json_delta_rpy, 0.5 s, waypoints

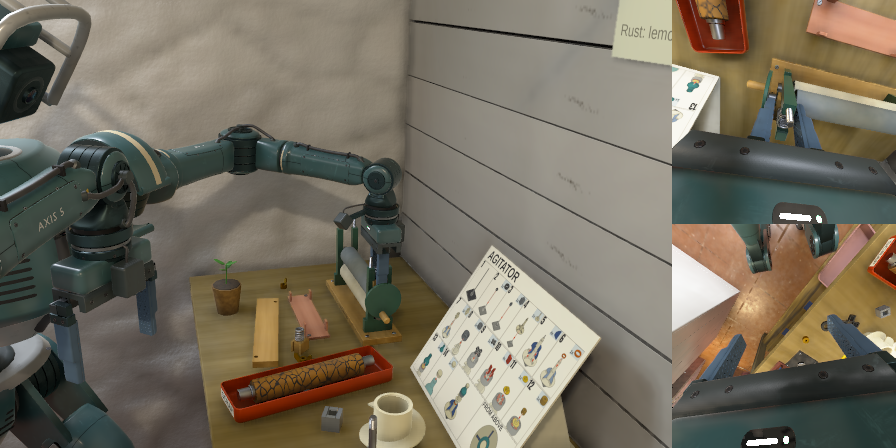R 283 -58 276, 0 0 -100, 0 100 0, 110. L 375 565 132, 0 0 -100, -64 77 0, 26. Base. Camera 809 -575 675, -40 86 -33, 91 42 1

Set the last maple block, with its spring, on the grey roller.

{"right": {"position": {"x": -0.1, "y": -0.2, "z": 0.1}}, "left": {"position": {"x": -7.0, "y": -7.7, "z": 82.1}, "rotation": {"roll": 0.0, "pitch": -0.2, "yaw": 3.2}}, "base": {"forward": -0.1, "left": 0.0, "turn_left": 0.0}}
